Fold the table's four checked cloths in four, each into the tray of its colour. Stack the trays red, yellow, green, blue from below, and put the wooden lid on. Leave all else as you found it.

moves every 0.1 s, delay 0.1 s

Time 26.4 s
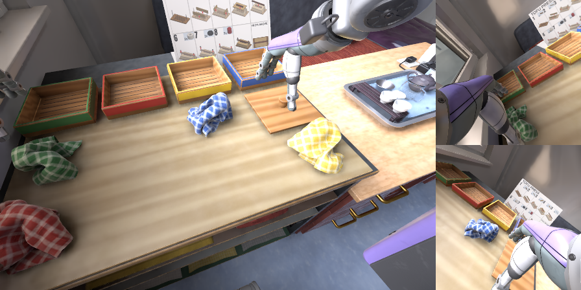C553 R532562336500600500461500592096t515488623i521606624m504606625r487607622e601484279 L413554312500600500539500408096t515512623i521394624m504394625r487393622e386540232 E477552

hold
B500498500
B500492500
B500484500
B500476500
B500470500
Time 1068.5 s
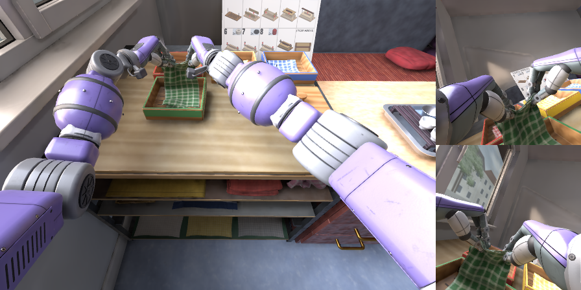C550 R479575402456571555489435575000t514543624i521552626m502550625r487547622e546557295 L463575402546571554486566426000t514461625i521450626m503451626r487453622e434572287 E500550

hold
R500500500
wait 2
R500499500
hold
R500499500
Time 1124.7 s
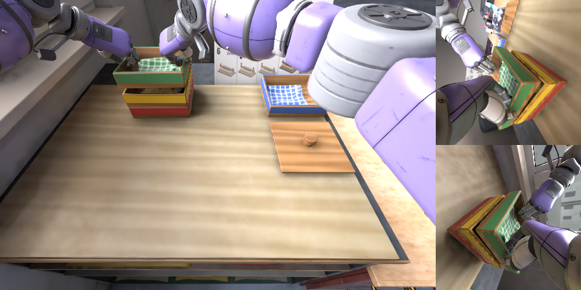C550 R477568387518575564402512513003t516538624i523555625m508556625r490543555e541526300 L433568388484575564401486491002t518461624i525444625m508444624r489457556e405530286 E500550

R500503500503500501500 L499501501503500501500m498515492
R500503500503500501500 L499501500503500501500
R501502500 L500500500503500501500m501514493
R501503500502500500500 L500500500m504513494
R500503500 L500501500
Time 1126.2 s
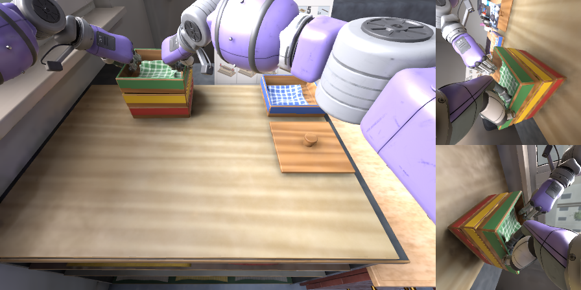C550 R477572388517571568401510514003t516538624i523555625m508556625r490543555e544529301 L433571389483571569402486490002t517461624i526444625m503444625r489457556e402533284 E500550

R501503500 L499504500
R500500500500500500500 L500500500
Lt499469485
hold
hold
hold
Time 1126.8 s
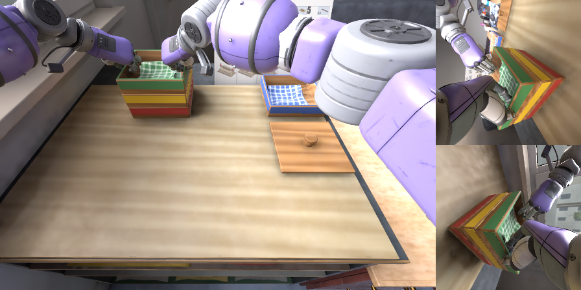C550 R477572388516571568401510513003t516538624i523555625m508556625r490543555e544530301 L433572389483571569402486490002t517461624i526444625m503444624r489457556e402533284 E500550

R501500500 Lt498469484i495517492m502514493
Rt502529486i498484493 Lt499472486i495515493
R501500500500501499500t501514495i499492497m499494498 Lt498487495i497507497m501506497
Rt500499500i499500500m500501500 Lt500501500i500499500m499500500
Ri498501500 Li501499500m499499500
Rt500499500i499502500m500502500 Lt500502500i501499500m499499500
Rt500498500i500502500m500502500 Lt500502500i500498500m500498500
Rt500496500i500503500m500503500 Lt500504500i500497500m500497500
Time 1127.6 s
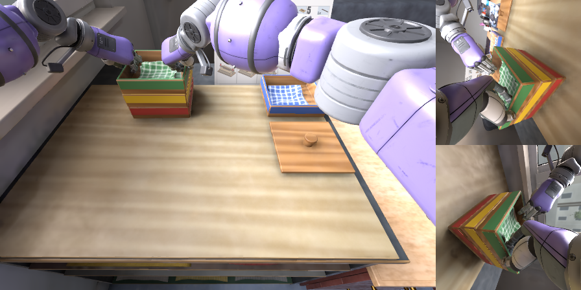C550 R477572388517571568402510514007t516536624i522558626m508558625r490543555e544529301 L433572389483571569402486490006t517463624i526441625m502442625r489457556e402533284 E500550

Rt500494500i500506500m499506500r500498505 Lt499506500i499495500m501493500r500502504
Ri501505500m499505500r500498507 Li498496500m502494500r501503506
Ri501503500m499502500r500498508 Lt499503500i498498500m503497500r501503507
Rr500499506 Lt499501500m503501500r501501506
Lr500500504
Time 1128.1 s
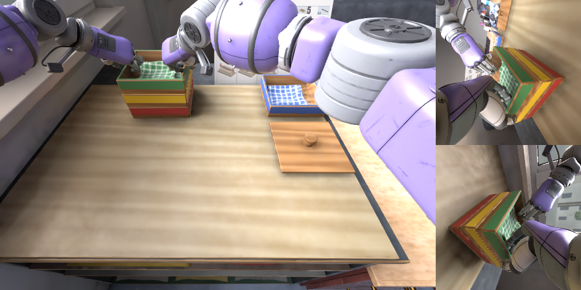C550 R478572388518571568402511514018t515530624i523563626m507564625r490541561e544529301 L433572389483571569402485490018t516469624i525436625m504435625r490460560e402533284 E500550

Rr500500502 Lt499500500r500499503
hold
Rr500500501
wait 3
R500501499
hold
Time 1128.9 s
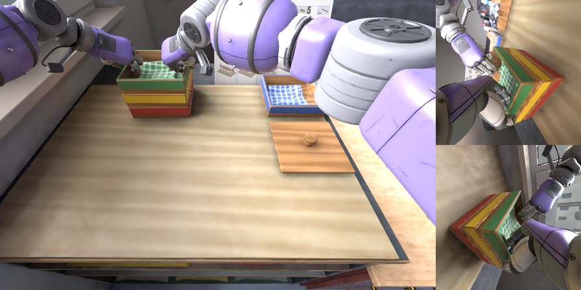C550 R477572388517571568402511514019t516530624i523564626m507563625r490540566e544529301 L433572389483571569402486490018t515470624i524437625m506437625r490460566e402533284 E500550

hold
hold
R500497501 L500497500
R500494501 L500494500
R499490501 L500490500
R499487500 L500488500
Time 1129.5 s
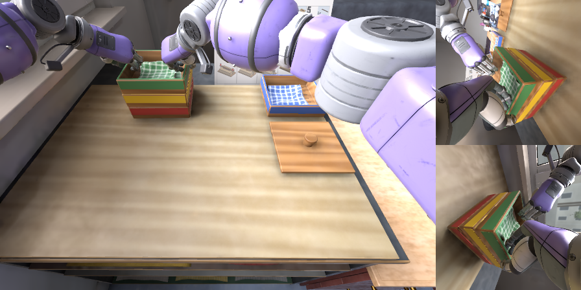C550 R477571388517571568402510514019t516530624i523564626m507563625r490540566e544529301 L433570389483571568402485490018t515470624i524437625m506437625r490460566e402533284 E500550

R499485500 L500486500
R500485500 L500486499
R500485496 L500485495
R500484491 L500484491
R500486488 L500486488
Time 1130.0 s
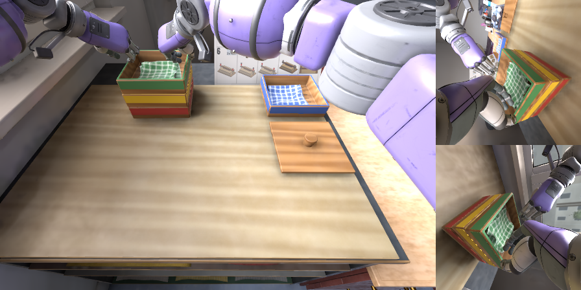C550 R477564387517571568402510514019t516530624i523564626m507563625r490540566e544526301 L433563387483571569402486490018t515470624i524437625m506437625r490460566e402530284 E500550

R500489488 L500490488
R500495493 L500495493
hold
L500500500
R500500500
